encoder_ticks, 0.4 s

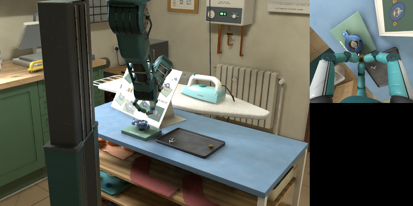R joints -83 29 76 41 -106 94, 66 455 108, 1 0 -100, 100 1 1, 13, tips 0 -15 136, 13 8 137, -12 7 137. Torso joints 812. Base. Camera 307 -1081 691, -13 94 -32, 99 14 1
1103,2378,2916,2517,839,3119,13,0,-15,136,13,8,137,-12,7,137,812,0,0,2048

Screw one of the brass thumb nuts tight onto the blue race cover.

1003,2492,2661,2476,818,2865,0,0,-10,133,5,3,131,-3,3,131,812,0,0,2048
